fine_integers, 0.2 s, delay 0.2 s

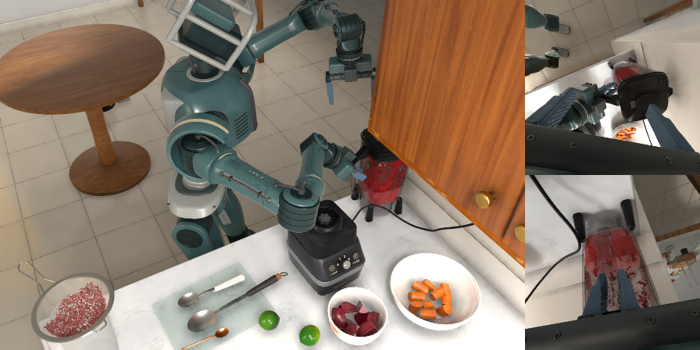R 476 -59 155, 67 28 -68, -38 92 0, 16. L 436 8 376, 14 -1 -99, 99 -3 14, 104. Base. Camera 317 -1202 1165, -9 74 -67, 100 9 -3
47600,-5922,15520,-4527,22871,2010,1575,43621,818,37561,21746,21131,1368,10400,0,0,0

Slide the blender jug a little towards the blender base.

45843,-6129,16998,-2411,22493,1150,0,46572,-3406,35762,21674,21234,1363,10400,1,-4,-1
